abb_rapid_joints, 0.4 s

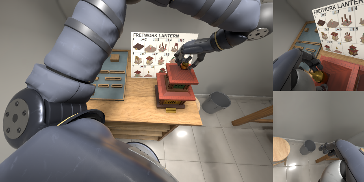R joints -20 132 28 111 101 -50 46, 530 -291 354, 0 0 -100, 100 0 0, 96, tips 15 -12 123, 21 106 124, 4 106 125, -13 107 122, -28 104 102. L joints 120 5 -114 84 106 -108 152, 515 63 287, 0 0 -100, -10 -99 0, 33, tips 15 -23 124, 24 -71 125, 6 -71 126, -10 -40 66, -22 -39 59. Torso joints 721. Base. Head 35 56. Camera 109 39 590, 46 32 -83, 58 -82 0
T_ROB_R: MoveAbsJ [-19.7,131.9,27.6,110.8,101.2,-49.8,46.4], vmax, fine, tool0;
T_ROB_R: g_MoveTo 96.0;
T_ROB_R: Set_thumb [14.9,-12.1,123.1];
T_ROB_R: Set_index [21.1,105.7,124.2];
T_ROB_R: Set_middle [4.0,106.3,125.3];
T_ROB_R: Set_ring [-12.5,106.7,121.6];
T_ROB_R: Set_little [-28.2,104.4,102.2];
T_ROB_L: MoveAbsJ [120.4,5.0,-114.1,84.0,106.1,-107.8,151.5], vmax, fine, tool0;
T_ROB_L: g_MoveTo 33.0;
T_ROB_L: Set_thumb [14.8,-23.0,123.9];
T_ROB_L: Set_index [23.6,-70.8,124.9];
T_ROB_L: Set_middle [6.3,-71.2,125.5];
T_ROB_L: Set_ring [-9.9,-40.0,66.1];
T_ROB_L: Set_little [-21.6,-38.5,59.3];
Set_torso [721.0];
Set_base [0.0,0.0,0.0];
Set_head [35.1,56.0];

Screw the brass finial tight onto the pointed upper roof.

T_ROB_R: Set_thumb [14.9,-12.0,123.1];
T_ROB_L: MoveAbsJ [120.3,5.1,-114.1,84.0,106.0,-107.7,151.3], vmax, fine, tool0;
T_ROB_L: g_MoveTo 18.7;
T_ROB_L: Set_thumb [14.8,-29.3,124.1];
T_ROB_L: Set_index [23.6,-63.6,125.3];
T_ROB_L: Set_middle [6.3,-64.2,125.6];
T_ROB_L: Set_ring [-9.9,-39.9,65.4];
T_ROB_L: Set_little [-21.3,-38.6,59.3];
Set_head [35.0,56.0];
